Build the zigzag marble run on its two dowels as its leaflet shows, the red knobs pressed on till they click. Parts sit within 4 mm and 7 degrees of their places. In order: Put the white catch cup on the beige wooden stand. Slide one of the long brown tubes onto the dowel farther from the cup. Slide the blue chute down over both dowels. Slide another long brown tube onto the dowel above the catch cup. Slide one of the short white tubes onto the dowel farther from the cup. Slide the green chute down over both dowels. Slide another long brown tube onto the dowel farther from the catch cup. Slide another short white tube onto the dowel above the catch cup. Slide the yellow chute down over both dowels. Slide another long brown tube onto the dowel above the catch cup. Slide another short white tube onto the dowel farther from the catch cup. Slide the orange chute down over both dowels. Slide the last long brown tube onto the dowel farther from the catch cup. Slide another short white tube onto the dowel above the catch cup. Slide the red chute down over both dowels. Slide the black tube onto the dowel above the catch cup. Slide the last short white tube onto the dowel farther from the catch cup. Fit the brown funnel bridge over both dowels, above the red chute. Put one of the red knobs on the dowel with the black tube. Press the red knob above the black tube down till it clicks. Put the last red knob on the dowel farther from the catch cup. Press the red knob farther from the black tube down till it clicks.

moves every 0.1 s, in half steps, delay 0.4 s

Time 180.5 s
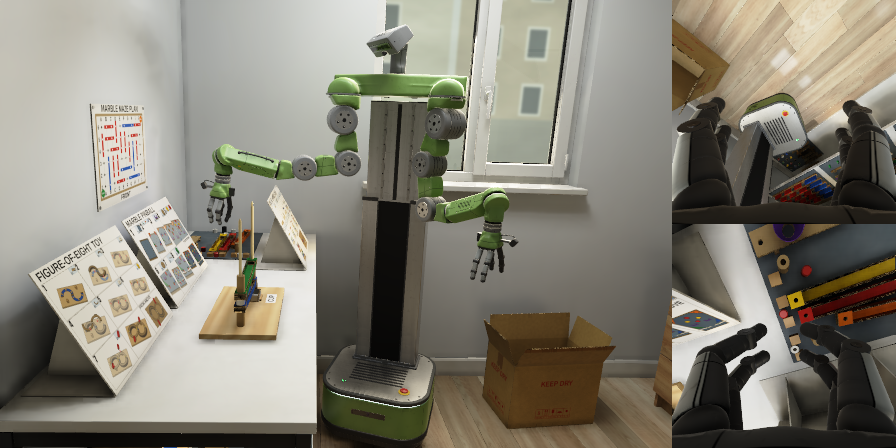C513 R388607731488599503530500595036t518474647i518526646m482526647r482474647e471553736 L635629655500600500433500426126t518574647i518426647m482426647r482574647e596587718

R490520609504538506500e485508531 Le500498500
R488520610505538504500
R486522610505536504500
R485522607505536504500
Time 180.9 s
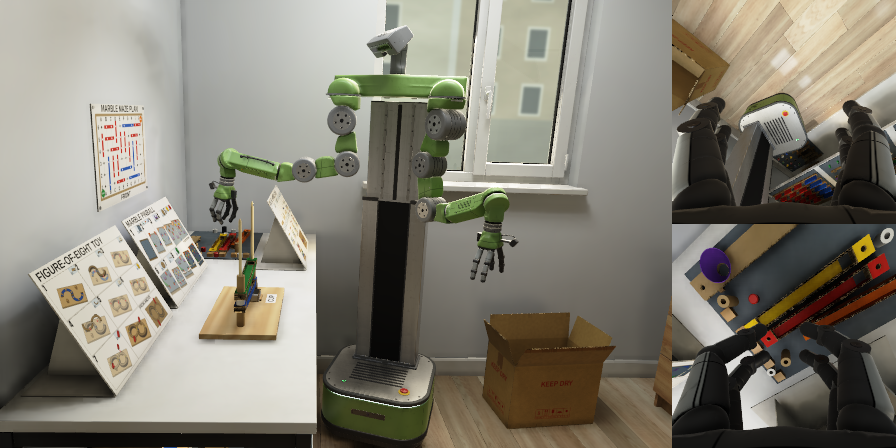C513 R386612756487599508554500584036t518474647i518526646m482526647r482474647e471556743 L635629655500600500433500426126t518574647i518426647m482426647r482574647e596587718

R485520607503538503500
R483518606503538503500
R479518605504536501500
R478518601502536501500
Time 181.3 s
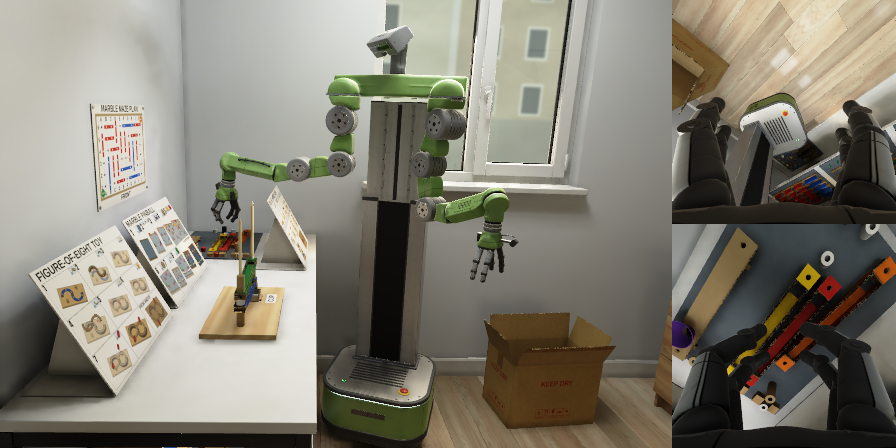C513 R383617779488598514575500566036t518474647i518526646m482526647r482474647e467556750 L635629655500600500433500426126t518574647i518426647m482426647r482574647e596587718

R479514592501534503500
R486510569501524503500
R491504542501514503500
R495500519502508501500
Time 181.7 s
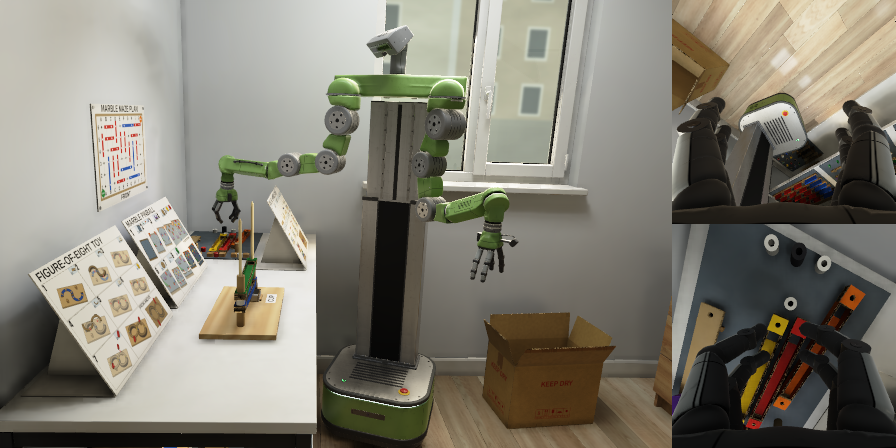C513 R379621802492598518590499543036t518474647i518526646m482526647r482474647e457553760 L635629655500600500433500426126t518574647i518426647m482426647r482574647e596587718

hold
R500498500
hold
hold
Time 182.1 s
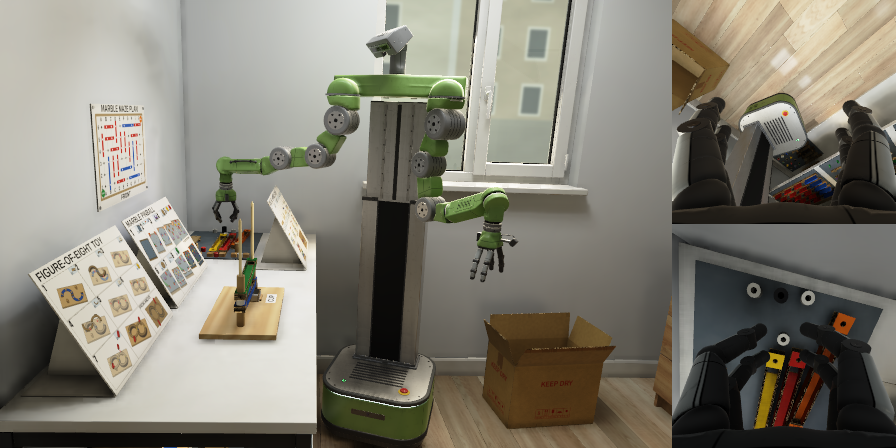C513 R377624815495598519596500528036t518474647i518526646m482526647r482474647e449547769 L635629655500600500433500426126t518574647i518426647m482426647r482574647e596587718

R500498500
hold
hold
R503506499
R503516499
